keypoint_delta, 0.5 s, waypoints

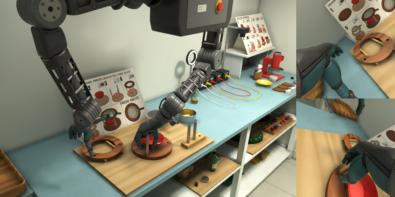R 7 686 1025, -1 100 0, -100 0 4, 32, tips 15 23 124, 23 70 126, 6 71 125, -10 40 66. L -237 618 919, 0 100 0, 54 0 -84, 96, tips 15 26 115, 21 -120 115, 4 -120 117, -13 -121 113. Base. Camera 1538, 1 41 91, 100 -2 0

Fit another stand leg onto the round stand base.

R514411509501500499501500499t500500500i500500500m500501500r500500499 L500500501499500497502501499t500501499i500500500m500500500r500501500
